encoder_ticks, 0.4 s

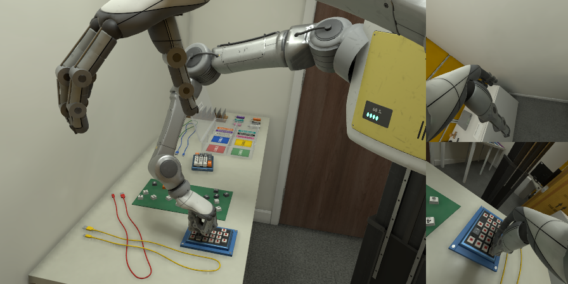R joints 47 66 -102 84 -55 53 43, 365 -355 35, 0 -1 -100, -73 68 -1, 0, tips 19 47 121, 19 60 123, 7 48 68, -11 46 61. L joints 90 42 -59 107 64 -97 78, 674 36 576, 0 0 -100, -100 0 0, 104, tips 9 10 133, 25 -112 135, 6 -113 135, -11 -113 131. Torso joints 882. Base. Camera 784 388 697, -47 -79 -39, -87 48 7
2584,2803,889,3002,1420,2650,2542,0,19,47,121,19,60,123,7,48,68,-11,46,61,3071,2523,1379,3260,2777,941,2941,104,9,10,133,25,-112,135,6,-113,135,-11,-113,131,882,0,0,2048

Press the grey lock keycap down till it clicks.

2588,2814,890,3018,1415,2645,2548,11,17,32,122,18,69,124,7,47,79,-11,43,71,3071,2524,1379,3261,2777,941,2941,104,9,10,133,25,-112,135,6,-113,135,-11,-113,131,882,0,0,2048
